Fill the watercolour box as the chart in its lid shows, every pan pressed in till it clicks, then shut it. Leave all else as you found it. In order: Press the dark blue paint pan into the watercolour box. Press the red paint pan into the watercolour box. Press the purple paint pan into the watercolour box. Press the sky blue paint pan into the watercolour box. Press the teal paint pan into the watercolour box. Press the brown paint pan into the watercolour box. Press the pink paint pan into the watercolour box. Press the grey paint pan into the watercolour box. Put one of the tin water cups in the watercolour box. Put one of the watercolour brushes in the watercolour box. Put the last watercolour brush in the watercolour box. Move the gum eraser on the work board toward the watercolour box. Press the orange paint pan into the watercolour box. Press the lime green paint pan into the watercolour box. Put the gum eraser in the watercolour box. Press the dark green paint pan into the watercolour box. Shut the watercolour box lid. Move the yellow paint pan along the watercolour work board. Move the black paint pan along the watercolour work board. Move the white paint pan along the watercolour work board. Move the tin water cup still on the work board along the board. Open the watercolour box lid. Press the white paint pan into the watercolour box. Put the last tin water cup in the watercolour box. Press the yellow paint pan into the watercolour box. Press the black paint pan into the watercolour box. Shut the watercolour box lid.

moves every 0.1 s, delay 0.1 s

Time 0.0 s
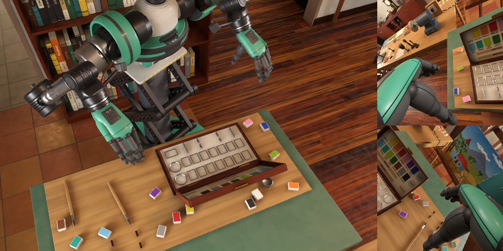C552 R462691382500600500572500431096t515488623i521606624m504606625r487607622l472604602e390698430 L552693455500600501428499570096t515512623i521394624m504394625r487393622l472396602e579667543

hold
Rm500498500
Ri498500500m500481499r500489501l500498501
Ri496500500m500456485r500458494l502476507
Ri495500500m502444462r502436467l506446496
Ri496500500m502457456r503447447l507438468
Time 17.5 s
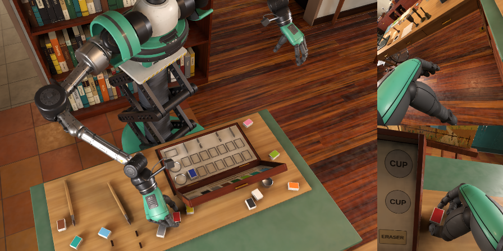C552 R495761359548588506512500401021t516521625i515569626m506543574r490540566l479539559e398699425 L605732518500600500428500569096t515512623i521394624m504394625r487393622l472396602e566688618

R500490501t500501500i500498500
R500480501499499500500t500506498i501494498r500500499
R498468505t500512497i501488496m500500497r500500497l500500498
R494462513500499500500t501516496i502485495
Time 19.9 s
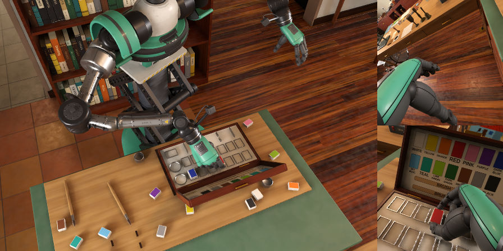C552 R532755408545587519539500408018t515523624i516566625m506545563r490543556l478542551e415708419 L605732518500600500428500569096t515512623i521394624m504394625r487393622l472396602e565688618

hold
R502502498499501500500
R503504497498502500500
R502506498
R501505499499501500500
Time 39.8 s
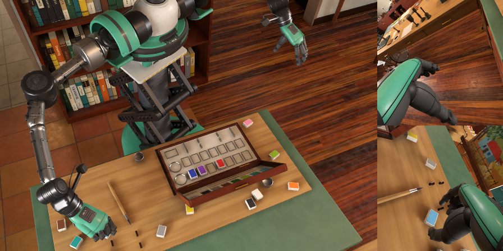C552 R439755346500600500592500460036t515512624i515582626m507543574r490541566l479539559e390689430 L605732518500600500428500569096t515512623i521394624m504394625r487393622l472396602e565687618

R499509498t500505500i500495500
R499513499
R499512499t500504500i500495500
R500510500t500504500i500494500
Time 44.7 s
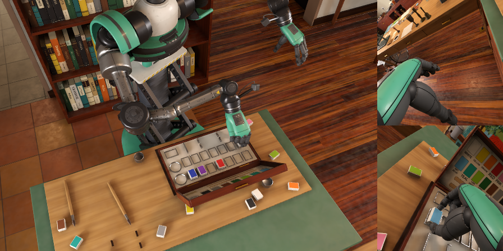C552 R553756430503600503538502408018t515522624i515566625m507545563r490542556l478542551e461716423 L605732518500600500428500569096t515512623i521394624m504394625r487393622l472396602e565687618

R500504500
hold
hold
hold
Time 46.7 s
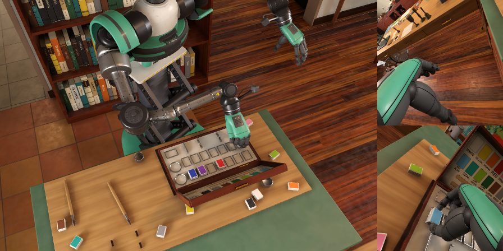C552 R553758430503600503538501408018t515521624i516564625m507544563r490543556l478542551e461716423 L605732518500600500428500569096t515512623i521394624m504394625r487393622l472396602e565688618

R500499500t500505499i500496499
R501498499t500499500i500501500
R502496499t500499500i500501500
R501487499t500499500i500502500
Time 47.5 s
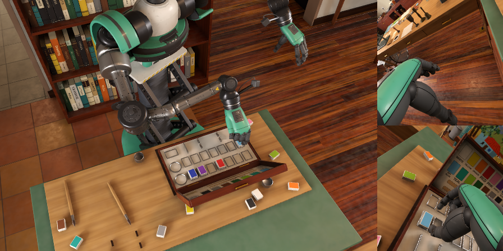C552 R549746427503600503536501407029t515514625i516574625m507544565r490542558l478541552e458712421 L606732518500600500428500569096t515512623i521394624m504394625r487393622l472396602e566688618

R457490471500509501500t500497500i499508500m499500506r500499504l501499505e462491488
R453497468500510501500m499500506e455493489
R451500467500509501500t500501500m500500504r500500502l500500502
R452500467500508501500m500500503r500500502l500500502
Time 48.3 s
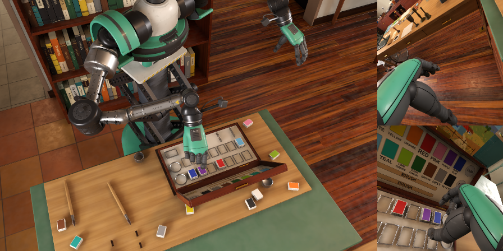C552 R510743400503600502513501401036t515511625i515582625m506543574r490541565l478539559e420705417 L605732518500600500428500569096t515512623i521394624m504394625r487393622l472396602e565687618

R452500467500508501500r500500502
R452500467500507501500l501500500
R452499467500507500500
R451499468500508500500
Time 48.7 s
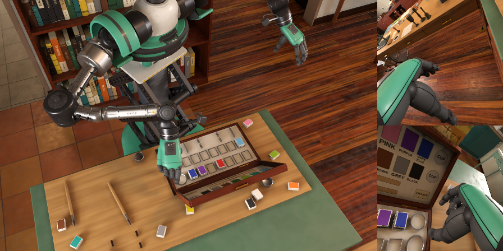C552 R490744386502600502502502400036t515511625i515582625m506543574r490541566l479539559e403697422 L605732518500600500428500569096t515512623i521394624m504394625r487393622l472396602e565687618

R451499468500508501500
R452500467500508501500
R452499467499508501500
R452499468499508501500
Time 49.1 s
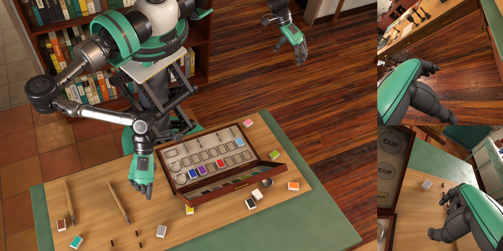C552 R470744372502600501490502400036t515511625i515582625m506543574r490541566l479539559e391689429 L605732518500600500428500569096t515512623i521394624m504394625r487393622l472396602e565687618

R452499468500508500500
R452500468500507500500
R452500468499507501500e489493510
R452500468499508501500 L500500500
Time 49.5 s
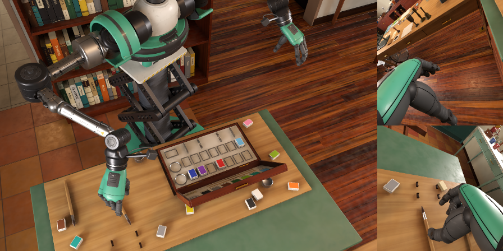C552 R449744359501600501480501402036t515511625i515582625m506543574r490541566l479539559e386684434 L605732518500600500428500569096t515512623i521394624m504394625r487393622l472396602e565687618

R452499467500508500500
R451500468500508501500
R453502468499509501500
R457511471499509501500
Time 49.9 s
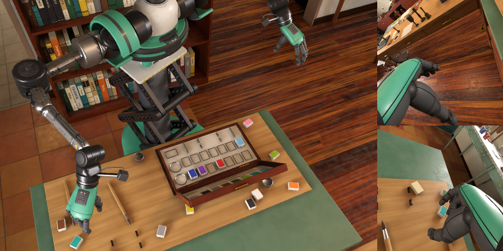C552 R429744345500600501468501405036t515512625i515582625m506543574r490541566l479539559e384683435 L605732518500600500428500569096t515512623i521394624m504394625r487393622l472396602e565687618

R463520475499507501500
R477525484499504501500
R490524493499502500500
R498515499
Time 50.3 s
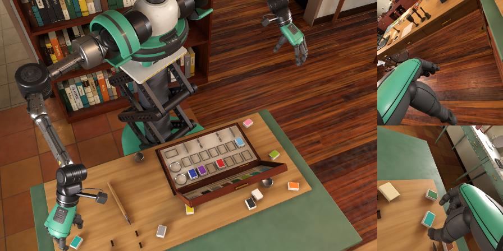C552 R419753337500600501461501408036t515512625i515582625m506544574r490541566l479539559e386685433 L605732518500600500428500569096t515512623i521394624m504394625r487393622l472396602e565687618

hold
R501500501
hold
R501501500t500502500i500497500
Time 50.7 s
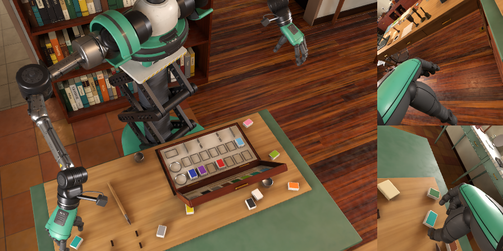C552 R419754338500600500461500408036t515512625i515582625m506544574r490541566l479539559e386686433 L605732518500600500428500569096t515512623i521394624m504394625r487393622l472396602e565687618

R500505501500501500500t500504500i500495500
R499510502t500504500
R499513502t500504500i500495500
R500513501t500504500i500495500
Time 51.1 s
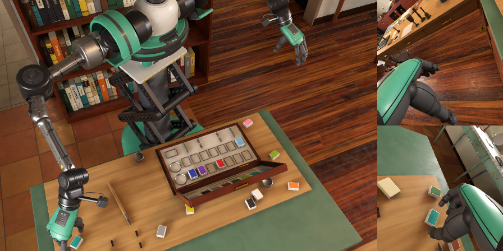C552 R418758338500600500460500408030t515515625i515577625m506543574r490541566l479539559e387686433 L605732518500600500428500569096t515512623i521394624m504394625r487393622l472396602e565687618

R500511501500500501500t500504500i500495500
R500508500t500504500i500495500
Rt500504500i500495500
Rt500505500i500495500
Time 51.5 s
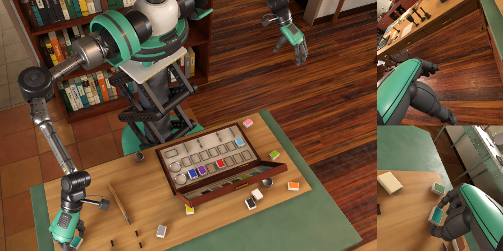C552 R418762338499600500460500408022t515520625i515571626m506543574r490541566l479539559e388687432 L605732518500600500428500569096t515512623i521394624m504394625r487393622l472396602e565687618

Rt500505500i500495500
R500498501t500505500i500495500
R500490501t500503499i500496499
R501478501t500508498i501491498m500500498r500500498l500500499
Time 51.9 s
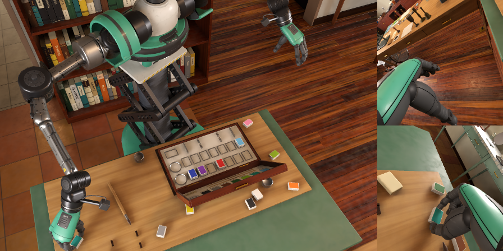C552 R418760338499600500460500408018t515523625i515569626m506543574r490541566l479539559e387687432 L605732518500600500428500569096t515512623i521394624m504394625r487393622l472396602e565687618

R505464503500499500500t501514497i502486496m500500497r500500497l500500497
R511457508500497499500t501515496i502486496m500500497l501500497
R524467517501494500500t501516497i502485496m500500497r500500497
R538482526501491500500m500500497r500500497l501501498
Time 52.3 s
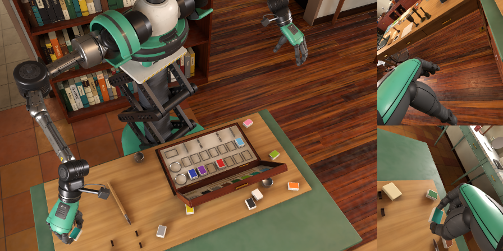C552 R423745342500600500464500407017t515524624i516567625m506544571r490541563l479539557e384683435 L605732518500600500428500569096t515512623i521394624m504394625r487393622l472396602e565687618

R545494531501491500500m500500497l500500498
R546498532500492500500t501515496m500500497r500500497l500500498
R547500532500492500500m500500497l500500498
R547501533501492500500
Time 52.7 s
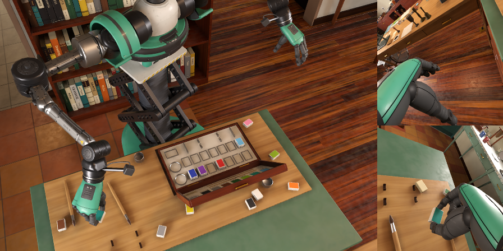C552 R442743355499600500476499403017t515524624i516567626m506544567r490540560l479539554e384682435 L605732518500600500428500569096t515512623i521394624m504394625r487393622l472396602e566687618

R547501533501492500500m500500497r500501497l500501498
R547501533501492500500
R546500532501492499500
R546500532501492499500m500501498r500501498l500501499
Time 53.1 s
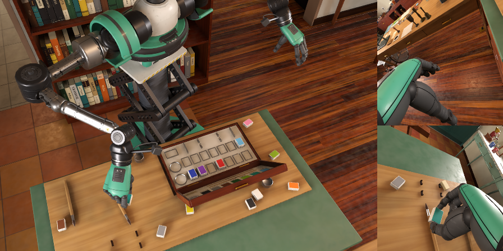C552 R462744369499600500488500401017t515524624i516567626m506544564r490541557l478540552e388686431 L605732518500600500428500569096t515512623i521394624m504394625r487393622l472396602e565687618

R547500533501492500500
R547500533500492500500
R547500532500492500500e526518483
R546500532501492500500
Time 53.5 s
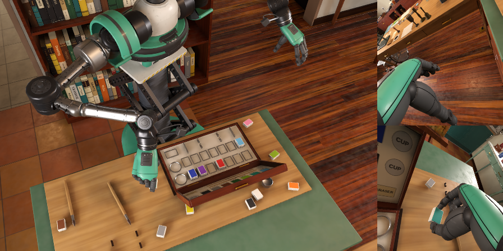C552 R481744383499600500499500400017t515524624i516567626m506545563r490542556l478541551e397694425 L605732518500600500428500569096t515512623i521394624m504394625r487393622l472396602e566687618

R547499532501492500500
R546500533500492500500
R546500533500492500500
R547500533501492500500
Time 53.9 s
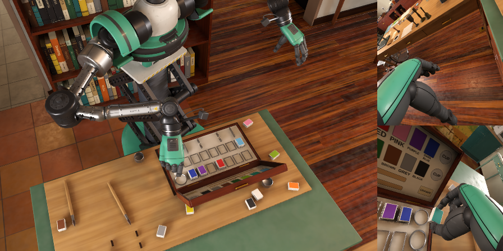C552 R501744397499600501511501401017t515524624i516567626m506545563r490542556l478541551e413702419 L605732518500600500428500569096t515512623i521394624m504394625r487393622l472396602e565687618

R547500533501492500500
R546500533500492500500e546512494
R546500532500492499500e546509497
R546500533500491499500e548509501
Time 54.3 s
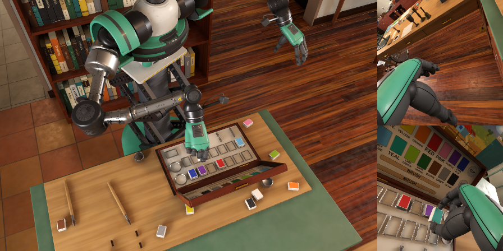C552 R520744411499600501522501403017t515524624i516567626m506545563r490542556l478541551e432708416 L605732518500600500428500569096t515512623i521394624m504394625r487393622l472396602e566688618

R546501533500491500500e547508504
R545503532500491500500e545506506
R541512529500492500500
R534521524500493499500
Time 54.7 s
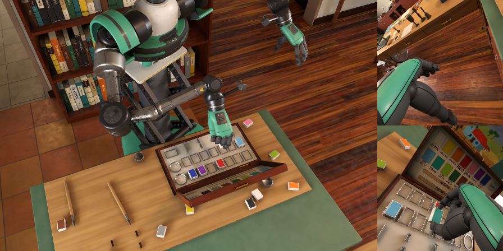C552 R539746424498600501534502406017t515524624i516567626m506545563r490542556l478541551e451711418 L606732518500600500428500569096t515512623i521394624m504394625r487393622l472396602e566687618

R521525515500495499500
R508523507
R501514502t502515497r499501499l500501499
R499505500
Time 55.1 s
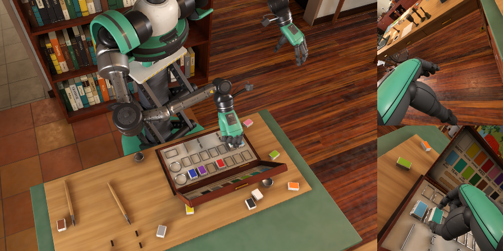C552 R545755428498600501538501408017t515524624i516567626m506545563r490542556l478542551e456715421 L605732518500600500428500569096t515512623i521394624m504394625r487393622l472396602e566687618

hold
hold
R500502499499500500500
R501505499498499501500
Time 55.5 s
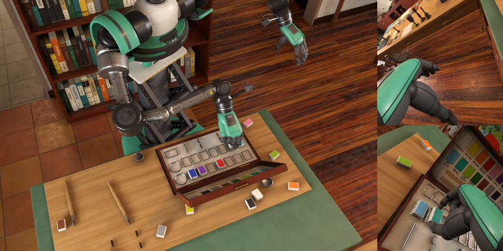C552 R545755428499600500538501408017t516524624i516567626m506545563r489543555l478542550e455715421 L606732518500600500428500569096t515512623i521394624m504394625r487393622l472396602e565687618

R501506500498500501500
R500505500499500500500
R500504500
R500503500
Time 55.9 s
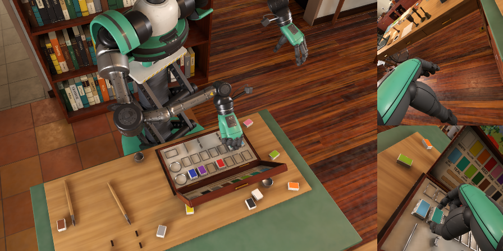C552 R545757428498600499539499408017t516524624i516567625m506545563r489543555l478542550e456716421 L606732518500600500428500569096t515512623i521394624m504394625r487393622l472396602e565687618

hold
hold
R500500500
hold
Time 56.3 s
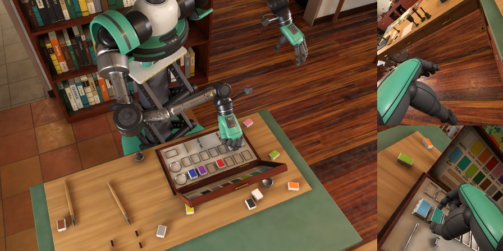C552 R545758428498600499539499408017t516524624i516567625m506545563r489543555l478542550e456716422 L605732518500600500428500569096t515512623i521394624m504394625r487393622l472396602e565687618

Rt502518496i502483495
R500501500t502521494i502479493
R500502500t503522494
R500504500t502522494
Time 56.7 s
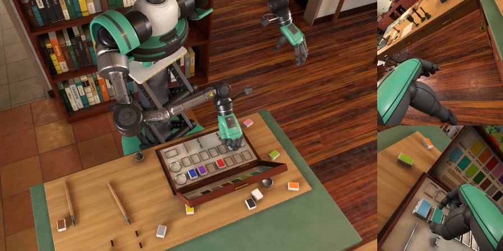C552 R545758428498600499539499408017t516524624i515567625m506545562r489543555l478542550e456716422 L605732518500600500428500569096t515512623i521394624m504394625r487393622l472396602e565687618

R499506500i504479493
R499508500
R500510500
R500512500
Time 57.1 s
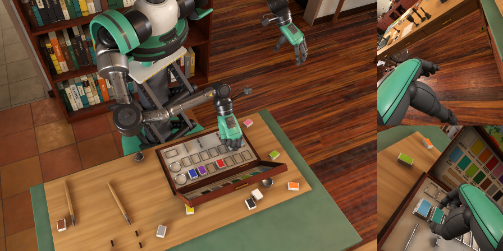C552 R545759428499600498539499408017t516524624i516567625m506545562r489543555l478542550e455717422 L605732518500600500428500569096t515512623i521394624m504394625r487393622l472396602e565687618

R500514500
R500516500
R500501500
hold
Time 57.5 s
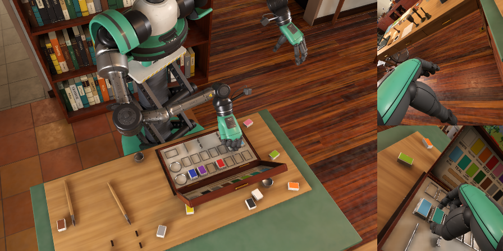C552 R545758428499600498539499408017t516524624i516567625m506545562r489543555l478542550e455717422 L605732518500600500428500569096t515512623i521394624m504394625r487393622l472396602e565687618

R501502499
hold
hold
hold
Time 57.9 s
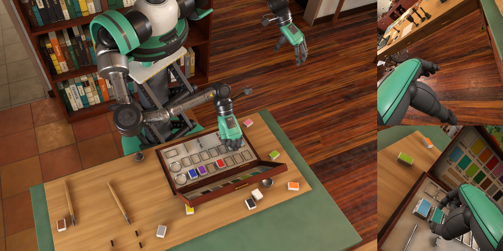C552 R545758428498600499539499408017t516524624i516567625m506545562r489543555l478542550e455717422 L605732518500600500428500569096t515512623i521394624m504394625r487393622l472396602e565687618

R500500500t500511497i501489497
R500498500t500501500i500500501
R501498499t500499500i500501500
R501496498t500499500i500501500
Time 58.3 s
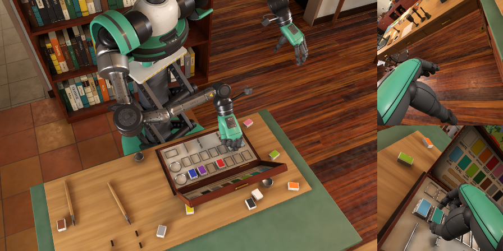C552 R545758428498600499539500408020t516522625i516568626m506545563r489543555l478542550e456717422 L606732518500600500428500569096t515512623i521394624m504394625r487393622l472396602e565687618

R501488498t500499500i500502500
R498478498t500498500i500503500
R489469494t500493500i500509500m500499504r500499504l501498503
R478467488t500491500i500512500m500498507l500499503
